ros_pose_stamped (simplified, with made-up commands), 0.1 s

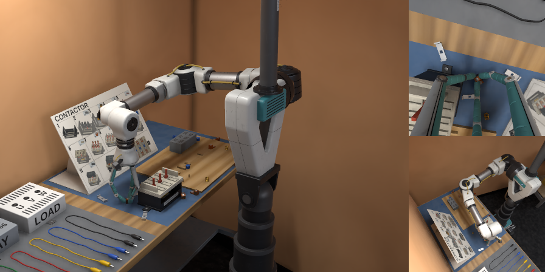R 402 185 836, 0 0 -100, 98 -18 0, 11, tips 0 -11 200, 10 6 200, -11 7 200. Base. Camera -804 1457 1886, 52 -74 -42, -81 -58 2
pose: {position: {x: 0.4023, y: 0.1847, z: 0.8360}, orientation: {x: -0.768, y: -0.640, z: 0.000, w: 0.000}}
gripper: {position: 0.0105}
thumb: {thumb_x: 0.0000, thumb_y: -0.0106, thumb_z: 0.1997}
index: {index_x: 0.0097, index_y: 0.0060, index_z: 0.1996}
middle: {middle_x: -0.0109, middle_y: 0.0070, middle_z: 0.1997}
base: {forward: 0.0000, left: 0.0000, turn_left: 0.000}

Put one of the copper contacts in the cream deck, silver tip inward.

pose: {position: {x: 0.4024, y: 0.1847, z: 0.8357}, orientation: {x: -0.768, y: -0.640, z: 0.000, w: 0.000}}
gripper: {position: 0.0000}
thumb: {thumb_x: 0.0000, thumb_y: -0.0031, thumb_z: 0.1973}
index: {index_x: 0.0034, index_y: 0.0025, index_z: 0.1970}
middle: {middle_x: -0.0026, middle_y: 0.0014, middle_z: 0.1968}
base: {forward: 0.0000, left: -0.0001, turn_left: 0.000}
